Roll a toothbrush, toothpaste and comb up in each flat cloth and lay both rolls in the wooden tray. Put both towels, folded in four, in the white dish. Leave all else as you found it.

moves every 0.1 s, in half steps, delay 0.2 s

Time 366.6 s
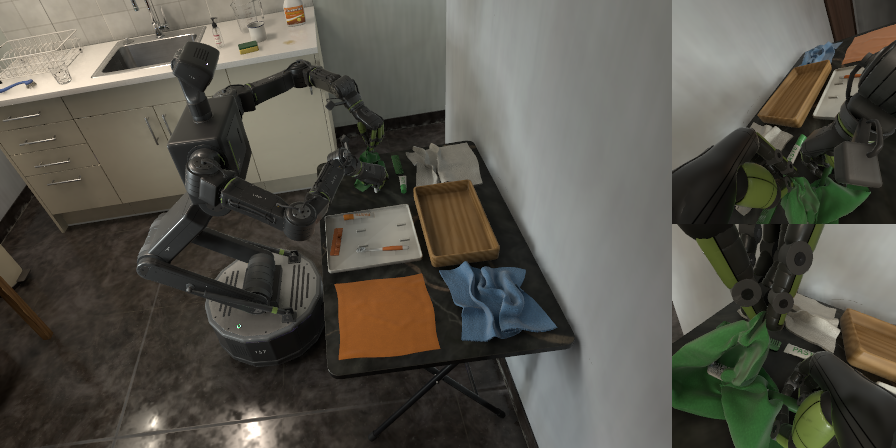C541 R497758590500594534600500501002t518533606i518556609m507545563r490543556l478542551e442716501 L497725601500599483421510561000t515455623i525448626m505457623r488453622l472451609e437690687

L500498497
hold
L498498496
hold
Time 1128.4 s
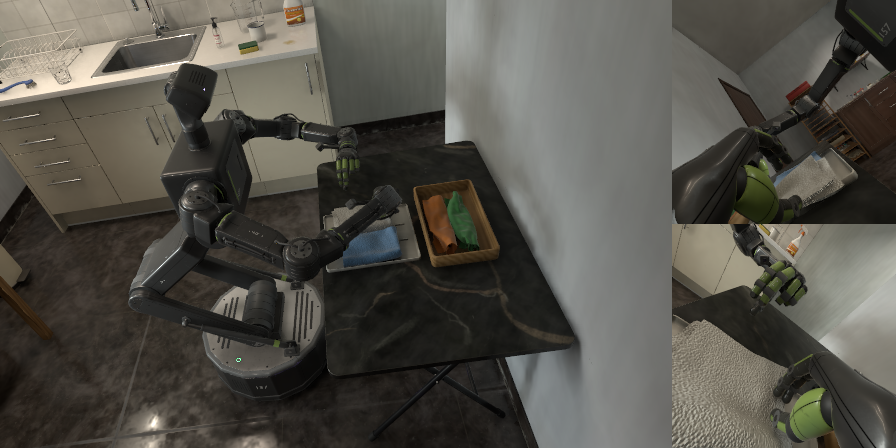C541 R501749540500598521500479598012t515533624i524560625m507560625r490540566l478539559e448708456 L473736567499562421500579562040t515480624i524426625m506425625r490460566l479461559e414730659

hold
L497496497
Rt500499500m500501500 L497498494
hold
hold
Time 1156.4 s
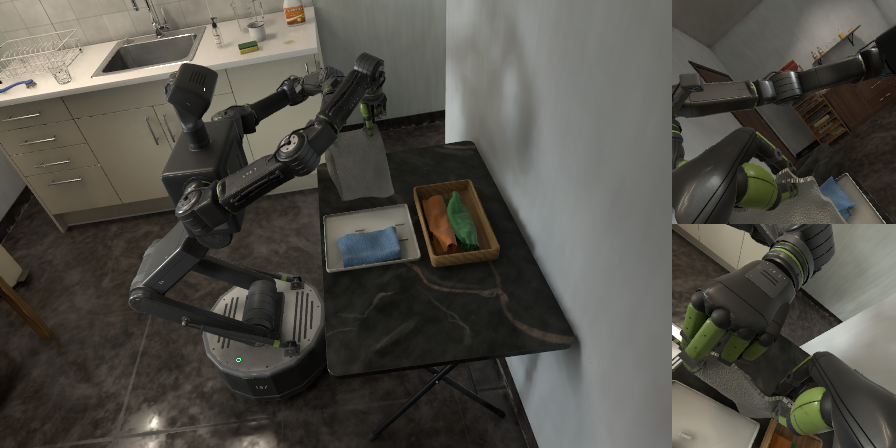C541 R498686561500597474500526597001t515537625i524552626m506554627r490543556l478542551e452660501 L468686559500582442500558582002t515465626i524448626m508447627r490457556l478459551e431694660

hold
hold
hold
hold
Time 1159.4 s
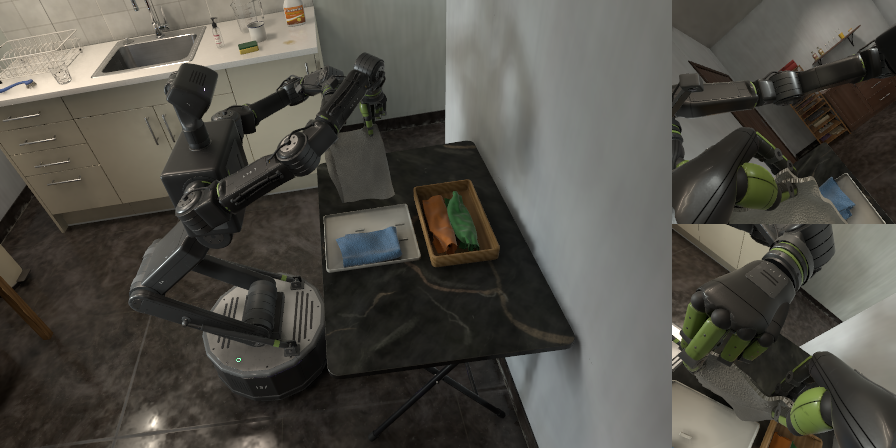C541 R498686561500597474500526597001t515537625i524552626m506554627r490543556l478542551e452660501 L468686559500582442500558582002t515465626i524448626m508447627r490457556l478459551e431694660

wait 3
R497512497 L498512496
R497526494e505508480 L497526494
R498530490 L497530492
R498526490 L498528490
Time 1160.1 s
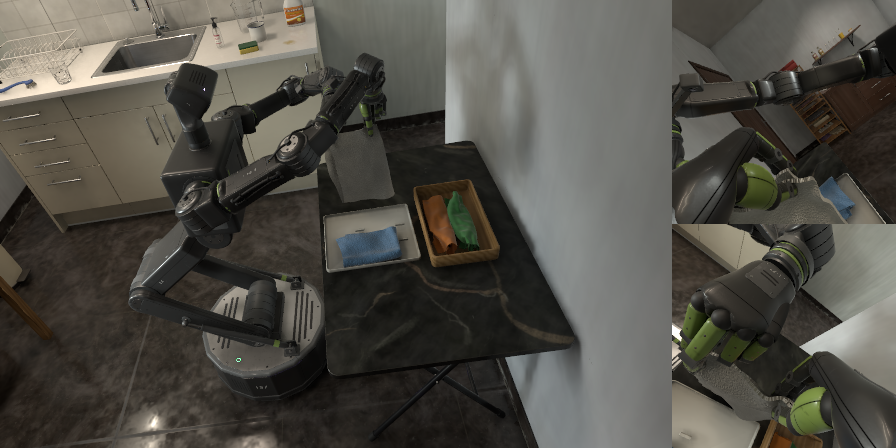C541 R498688561500597474500526597001t515537625i524552626m506554627r490543556l478542551e453661498 L468689558500582442500558582002t515465626i524448626m508447627r490457556l478459551e431696660

R497522489 L497522489
R498518487 L498518487
R498512484 L498512484
R498508482 L497508483
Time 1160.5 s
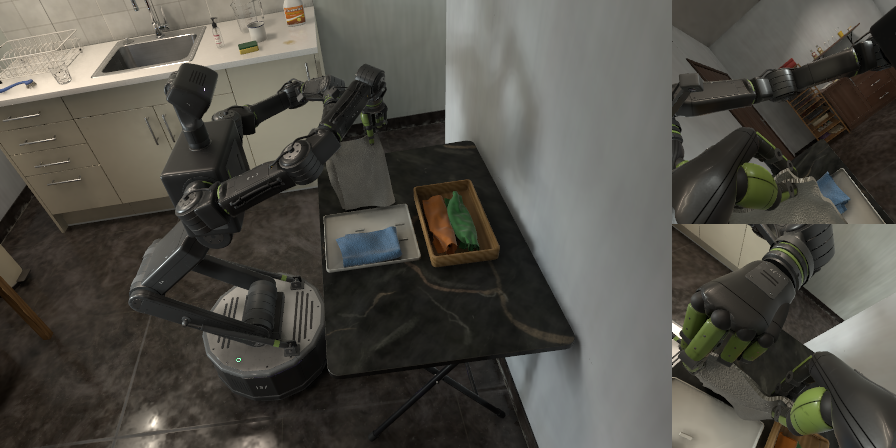C541 R498694559500597474500526597001t515537625i524552626m506554627r490543556l478542551e454664494 L468694557500582442500558582002t515465626i524448626m508447627r490457556l478459551e431698660

R498506479499500501500 L497506480
R498504476 L498506476
R496504475499500499500 L498504473
R496502472499500499500 L498502473499500499500
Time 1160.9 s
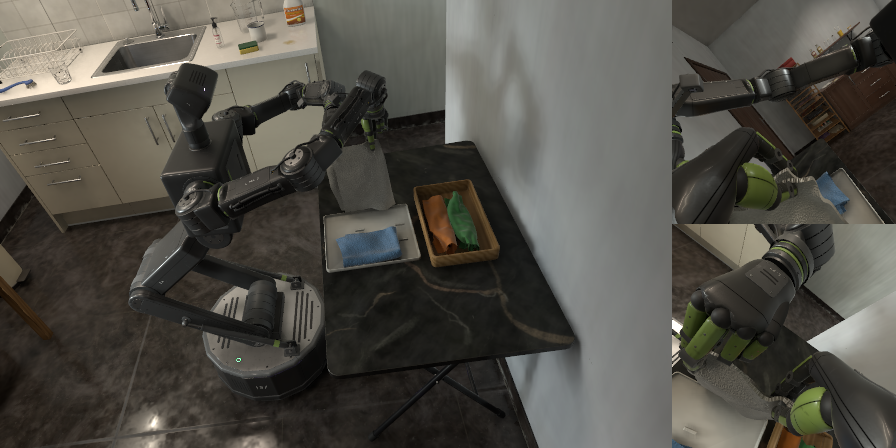C541 R498696555499596474500526596001t515537625i524552626m506554627r490543556l478542551e455665490 L468697553500582442500558582002t515465626i524448626m508447627r490457556l478459551e433699658

R496502472 L496504472
R498504473 L498506473e512500487
R499504475497500500500 L498504473497500500500e512498487
R498504473 L499502475
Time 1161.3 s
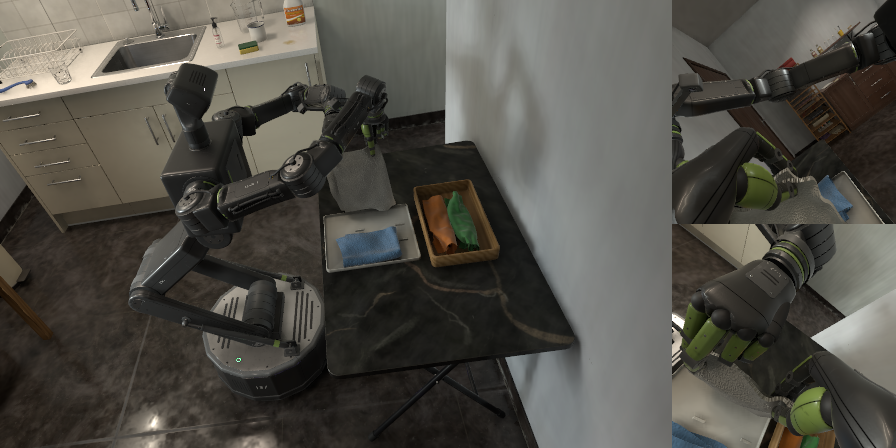C541 R498697550500596473500527596001t515537625i524552626m506554627r490543556l478542551e455666484 L468698547500581442500558581002t515465626i524448626m508447627r490457556l478459551e436699655

R498504473 L498504473497500500500
R498502473497500500500 L498504473
R498504473 L498504473497500500500
R498504473 L498504473
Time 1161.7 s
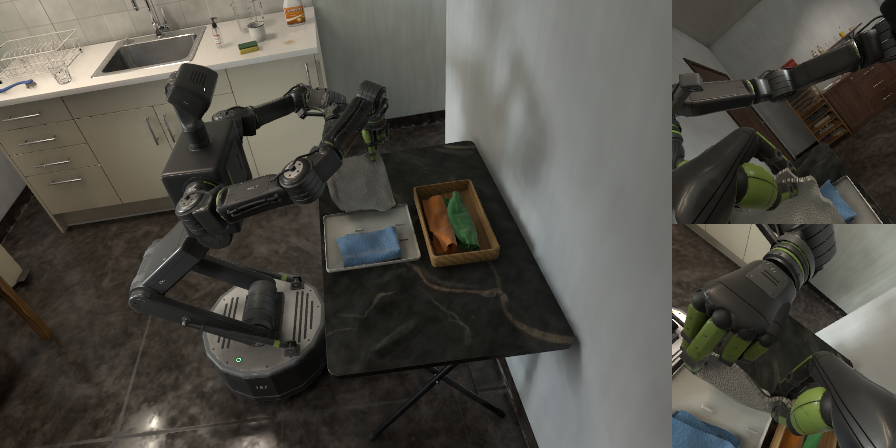C541 R498698544500596471500529596001t515537625i524552626m506554627r490543556l478542551e455667480 L468699542500580440500560580002t515465626i524448626m508447627r490457556l478459551e439700652

R498504473497500500500e497498483 L498504473497500500500
R499502475e495496485 L498502476
R498500484 L498500484
R497498494 L497498494
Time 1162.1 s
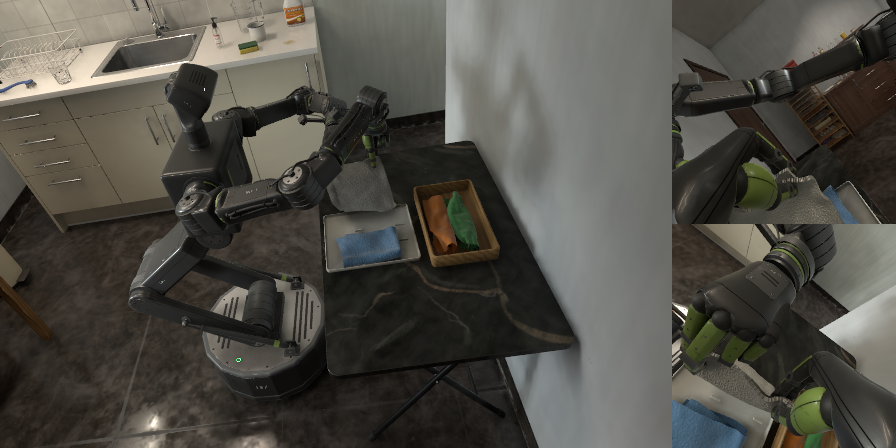C541 R498700538500595469500531595001t515537625i524552626m506554627r490543556l478542551e454667475 L468701536499579439500561579002t515465626i524448626m508447627r490457556l478459551e441701649

hold
hold
hold
hold
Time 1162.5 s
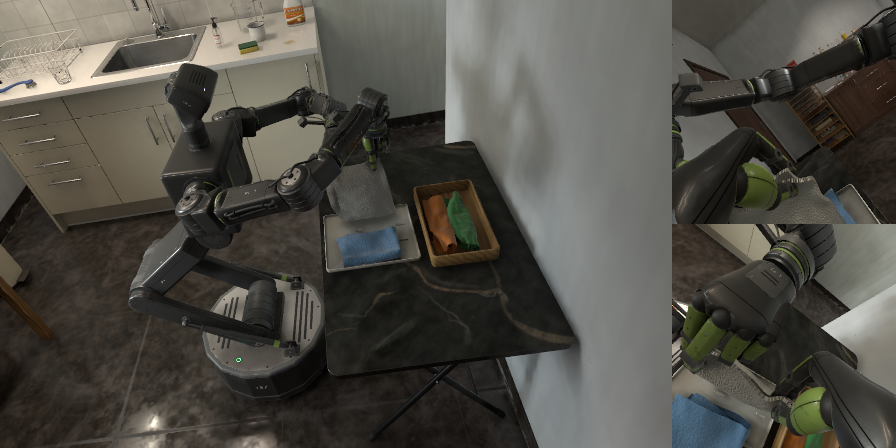C541 R498700537500595469500531595001t515537625i524552626m506554627r490543556l478542551e454667475 L468701535500579439500561579002t515465626i524448626m508447627r490457556l478459551e441701648

hold
hold
hold
hold
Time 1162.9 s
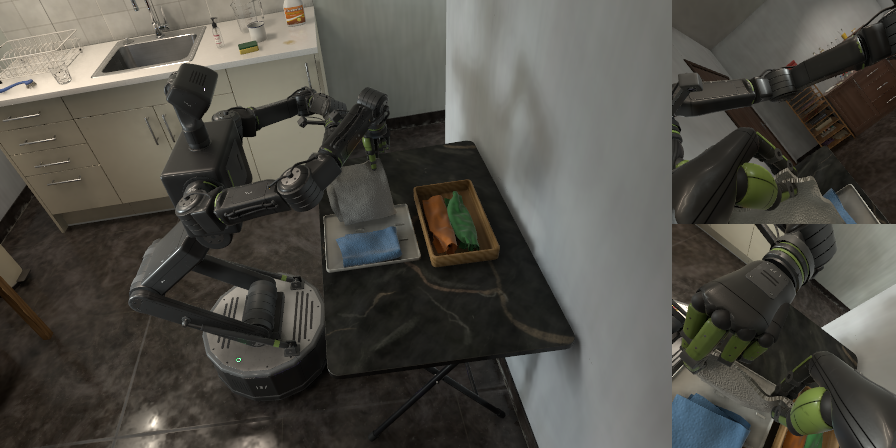C541 R498700537500595469500531595001t515537625i524552626m506554627r490543556l478542551e454667475 L468701535500579439500561579002t515465626i524448626m508447627r490457556l478459551e441701648

hold
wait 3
R497500497 L498500496511500500500
R498502496501500499500 L498502493523500499500t501482494
R500504494503500500500 L498502490528500499500t501481494i498509497
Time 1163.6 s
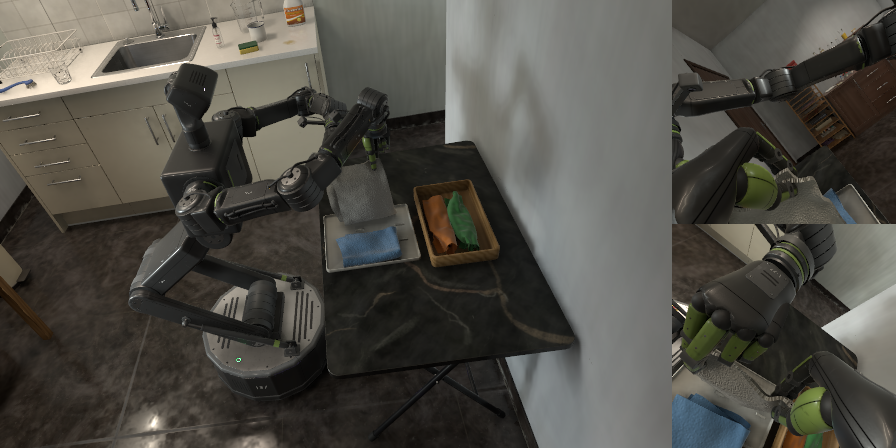C541 R498700537500595469500531595001t515537625i524552626m506554627r490543556l478542551e454667475 L468701535499580439500561580002t515465626i524448626m508447627r490457556l478459551e442699648

R497504494503500500500 L498502490528500499500m498509496e518448481
R498504496503500500500 L498502490528500499500e516448477
R498502496503500500500 L498502493528500499500e515454476
R497502497503500500500 L497504492527500501500
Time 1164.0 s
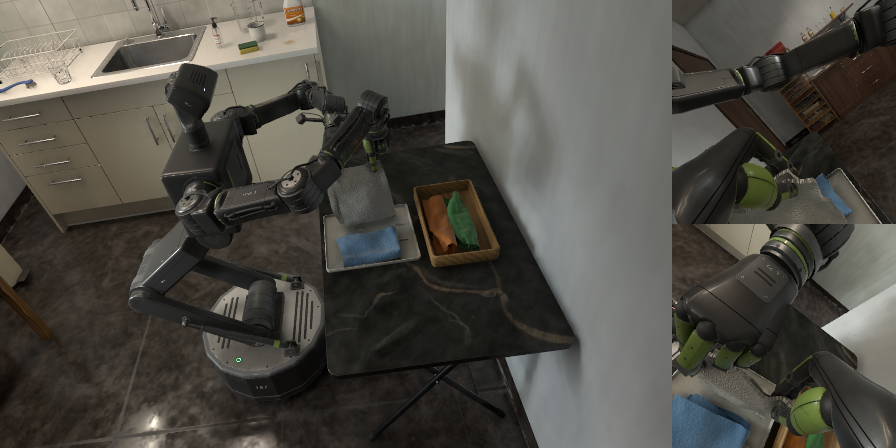C541 R498701536500596471500529596001t515537625i524552626m506554627r490543556l478542551e454669473 L468702534500590457500543590002t515465626i525449626m507447627r490457556l478459551e446688643

R497502497 L498502490525500499500t502480494
R497502497 L500500494517500499500
L499498499
hold
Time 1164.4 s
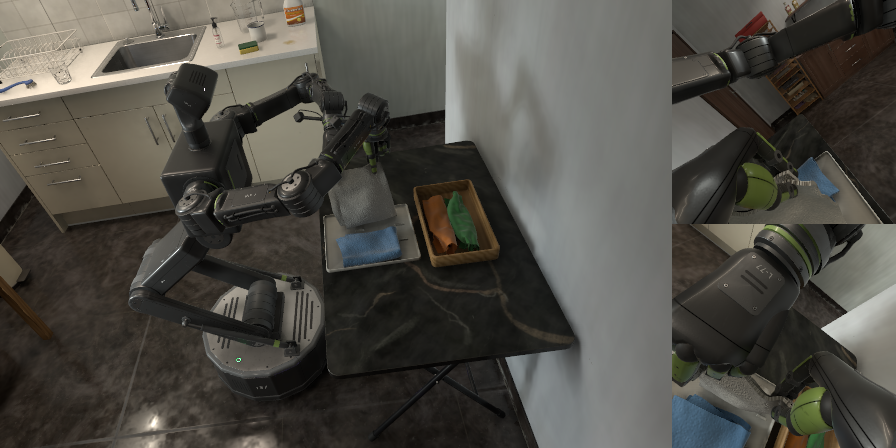C541 R498702536500596472500528596001t515537625i524552626m506554627r490543556l478542551e454669472 L468704533500597475500525597002t514465626i525450626m506448627r490457556l478459551e449681637

hold
hold
hold
hold
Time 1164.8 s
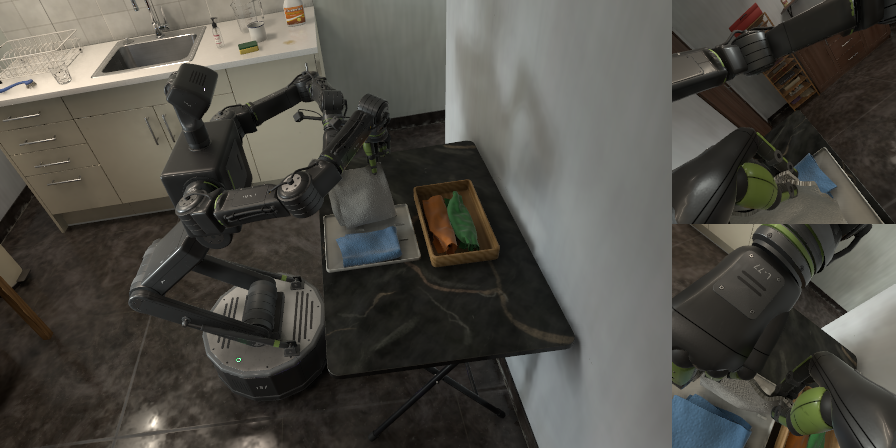C541 R498702536500596472500528596001t515537625i524552626m506554627r490543556l478542551e454670472 L468704533500597476500524597002t514465626i525450626m506448627r490457556l478459551e449681637

R499498501
hold
R497498500
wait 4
R503506494497500500500 L501506496493500499500
R507514487493500499500 L505514491484500499500
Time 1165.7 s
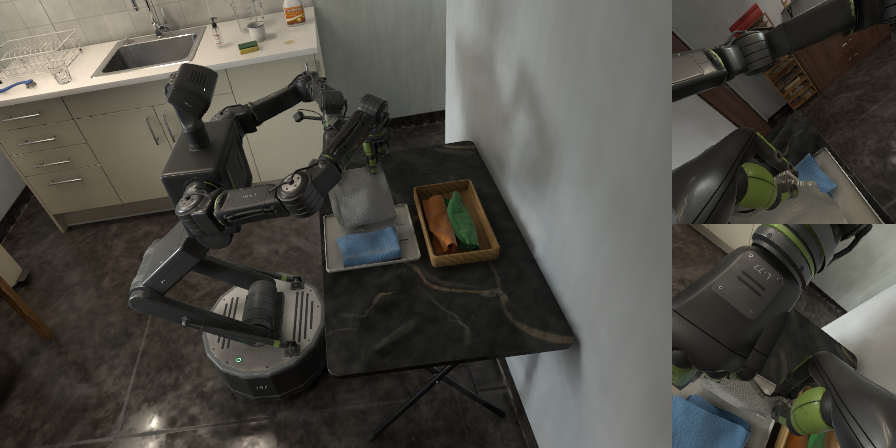C541 R498702536500596472500528596001t515537625i524552626m506554627r490543556l478542551e454670472 L468704533500597476500524597002t514465626i525450626m506448627r490457556l478459551e449681637

R508518486492500500500 L508520488480500501500
R508518486492500500500 L508520488482500499500
R507518487490500499500 L507518490482500499500
R507518487490500499500 L505518489482500499500
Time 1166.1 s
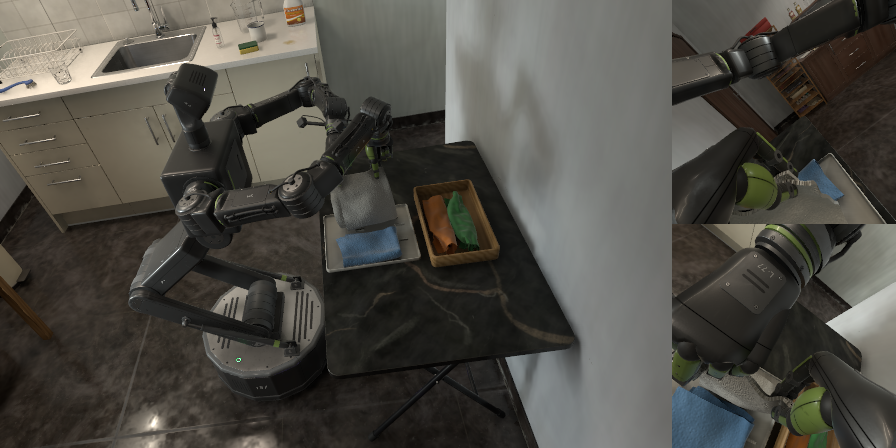C541 R500706533500594467500533594001t515537625i524552626m506554627r490543556l478542551e454671472 L470708530500593464500536593002t514465626i525450626m506448627r490457556l478459551e448689639

R507518487490500499500 L505518489482500499500
R505518486492500500500 L505520489482500499500
R505518486492500500500 L505520489483500501500
R505518486492500500500 L505520489486498500500
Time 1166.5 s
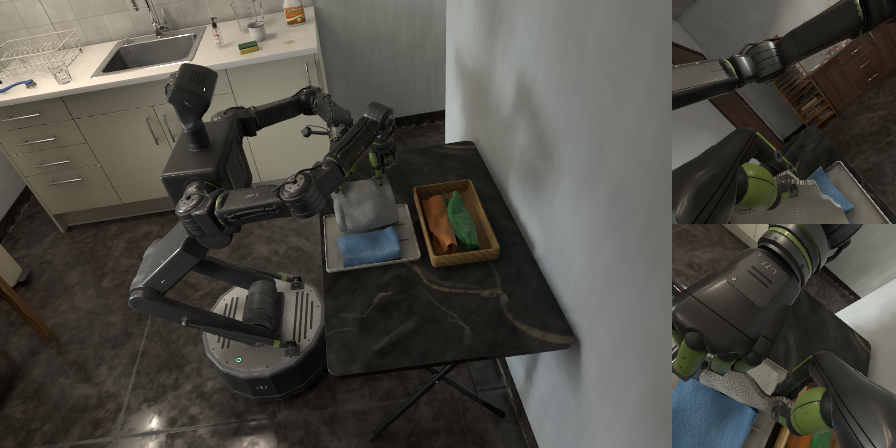C541 R502711530500592460500540592001t515537625i524552626m506554627r490543556l478542551e455672473 L472712527500587451500549587002t514465626i525450626m506448627r490457556l478459551e447698640

R504518487492500500500 L502520489486498500500e494532500
R504520487492500500500 L502520489486500500500
R504520487490500499500 L502522489486502500500
R504520487491500497500 L504522487487502499500m499509495
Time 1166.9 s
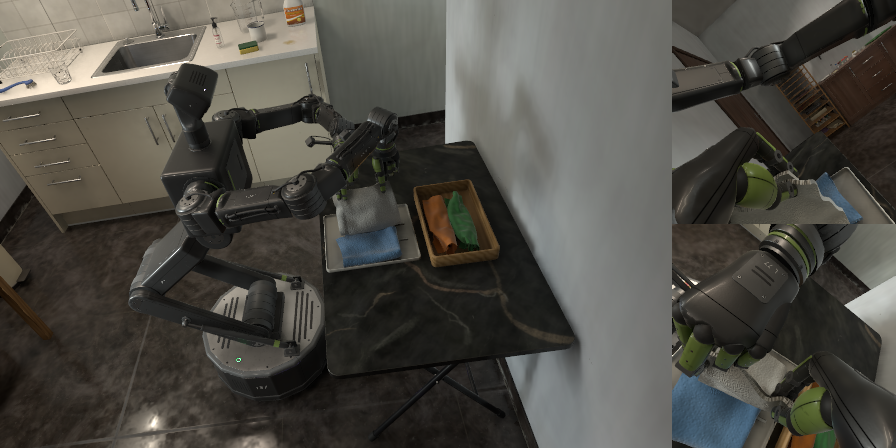C541 R503715527499589454500546589001t515537625i524552626m506554627r490543556l478542551e455673474 L473716525500582442499558582002t514465626i525450626m507448627r490457556l478459551e446706640

R501520487493500499500 L502522489487500499500
R502520486492500500500e502500504 L502520489486500500500
R502520486492498500500 L501520487486500500500
R502518489493500499500 L500520489487500499500
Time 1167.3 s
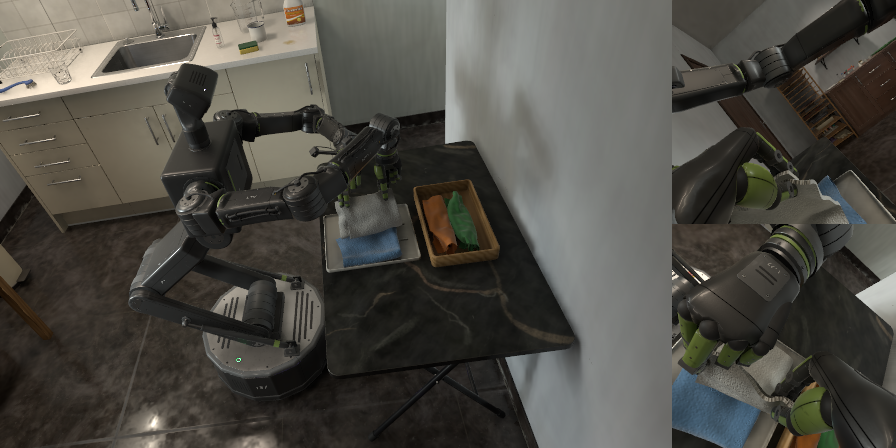C541 R504720523500586449500551586001t515537625i524552626m506554627r490543556l478542551e455674474 L474721522500575434500566575001t514465626i525449626m506448627r490457556l478459551e444716637

L500514494492500500500
R499502499
hold
hold
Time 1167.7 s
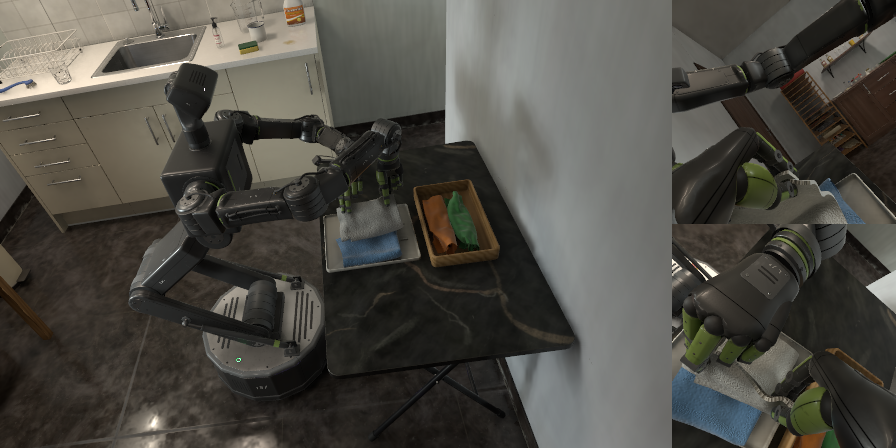C541 R505723522500584446500554584001t515537625i524552626m506554627r490543556l478542551e455675474 L475724520500571429500571571001t514465626i525449626m506447627r490457556l478459551e442722636

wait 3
L497498500
hold
hold
R497502509499500501500 L498504511
R498508520 L498510520
R498514526497500500500 L496512524499500499500
